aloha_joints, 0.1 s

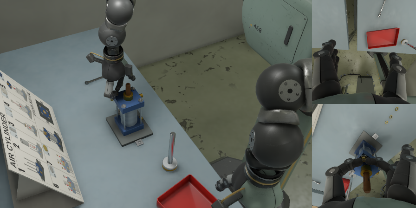R joints 114 31 -123 99 -67 17 -66, 549 -194 157, -1 0 -100, -75 -66 1, 5, tips 0 -12 129, 23 91 138, 0 11 131, -23 88 141. L joints -33 139 32 91 -77 39 -148, 536 401 341, 0 0 -100, 0 -100 0, 126, tips 0 76 145, 23 -74 147, 0 -74 147, -23 -74 147. Torso joints 816. Base. Camera 866 606 996, -35 -60 -72, -88 47 4
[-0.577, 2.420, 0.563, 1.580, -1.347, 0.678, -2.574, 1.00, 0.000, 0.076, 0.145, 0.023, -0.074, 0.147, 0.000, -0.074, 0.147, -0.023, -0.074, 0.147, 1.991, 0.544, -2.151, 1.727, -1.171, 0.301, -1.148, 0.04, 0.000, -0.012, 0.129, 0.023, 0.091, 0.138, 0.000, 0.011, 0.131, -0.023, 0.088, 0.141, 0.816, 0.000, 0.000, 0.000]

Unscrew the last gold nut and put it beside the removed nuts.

[-0.578, 2.421, 0.563, 1.579, -1.347, 0.679, -2.575, 1.00, 0.000, 0.076, 0.145, 0.023, -0.074, 0.147, 0.000, -0.074, 0.147, -0.023, -0.074, 0.147, 2.021, 0.532, -2.201, 1.737, -1.122, 0.321, -1.604, 0.00, 0.000, -0.005, 0.125, 0.023, 0.087, 0.140, 0.000, -0.002, 0.123, -0.023, 0.088, 0.140, 0.816, 0.000, 0.000, 0.000]
